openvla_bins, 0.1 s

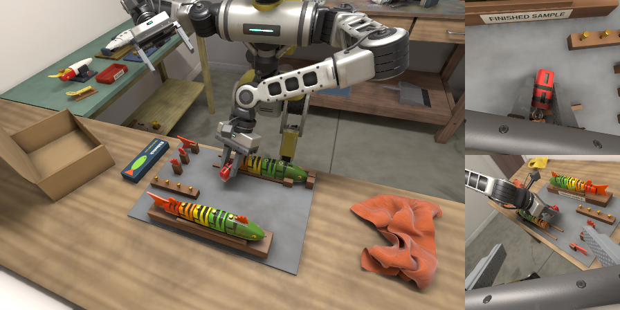R -169 -267 699, 55 83 -12, -84 53 -12, 110. L -11 40 695, -25 88 40, -76 -44 49, 24. Base. Camera 595, -7 -69 -72

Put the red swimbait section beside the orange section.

128 128 128 128 128 128 255 126 123 132 130 145 146 1 128 128 128
